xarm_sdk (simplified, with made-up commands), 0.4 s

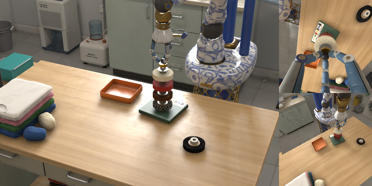R 479 -96 275, -1 0 -100, 98 -21 -1, 19, tips 0 -17 147, 15 9 147, -15 9 146. Base. Camera 2023 522 1105, -77 -37 -52, -42 91 -2
arm.set_servo_cartesian([478.9, -96.3, 275.0, -179.3, 0.4, 77.6])
arm.set_gripper_position(115)
arm.move_thumb(0.0, -17.2, 147.0)
arm.move_index(15.2, 8.9, 146.6)
arm.move_middle(-15.5, 9.2, 146.4)
base.move(0.0, 0.0, 0.0)

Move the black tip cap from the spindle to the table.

arm.set_servo_cartesian([479.3, -96.3, 275.1, -179.3, 0.4, 77.6])
arm.set_gripper_position(0)
arm.move_thumb(0.0, -8.0, 142.6)
arm.move_index(2.2, 1.6, 140.1)
arm.move_middle(-2.9, 1.4, 140.4)
base.move(0.1, 0.0, 0.0)
